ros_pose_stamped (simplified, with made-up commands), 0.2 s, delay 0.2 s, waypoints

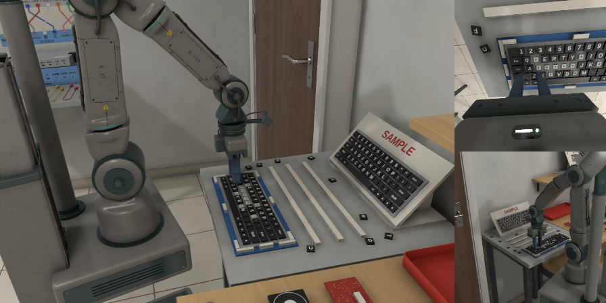R 336 -34 38, 0 0 -100, -23 -97 0, 26. Base. Camera -25 -799 518, 37 82 -44, 90 -43 -5
pose: {position: {x: 0.3355, y: -0.0336, z: 0.0377}, orientation: {x: 0.993, y: -0.118, z: 0.001, w: 0.000}}
gripper: {position: 0.0259}
base: {forward: 0.0000, left: 0.0000, turn_left: 0.000}

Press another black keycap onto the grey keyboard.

pose: {position: {x: 0.3985, y: 0.0229, z: 0.0416}, orientation: {x: 0.999, y: -0.035, z: 0.000, w: -0.001}}
base: {forward: 0.0002, left: 0.0000, turn_left: 0.000}
